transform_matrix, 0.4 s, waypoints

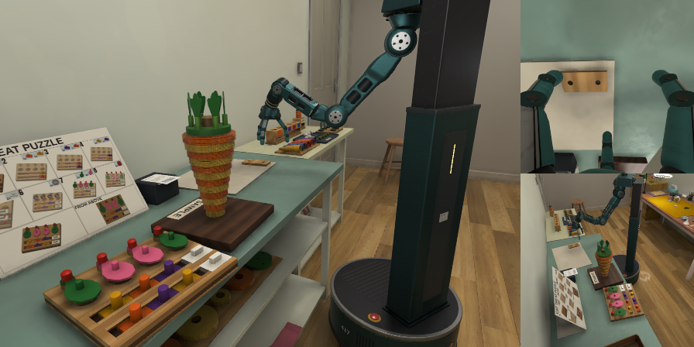R 469 334 884, -4 7 -100, -99 -14 3, 145, tips 0 -80 153, 70 41 152, -70 41 152. Base. Camera -792 1048 1185, 84 -44 -30, -47 -88 -3
matrix: 0.135 -0.990 -0.040 0.469 -0.988 -0.138 0.066 0.334 -0.071 0.031 -0.997 0.884; gripper: 0.145; thumb: 0.000 -0.080 0.153; index: 0.070 0.041 0.152; middle: -0.070 0.041 0.152
base: 0.000 0.000 0.000

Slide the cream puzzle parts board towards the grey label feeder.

matrix: 0.113 -0.993 -0.013 0.389 -0.993 -0.114 0.010 0.308 -0.012 0.012 -1.000 0.919; gripper: 0.146; thumb: 0.000 -0.081 0.153; middle: -0.070 0.040 0.153
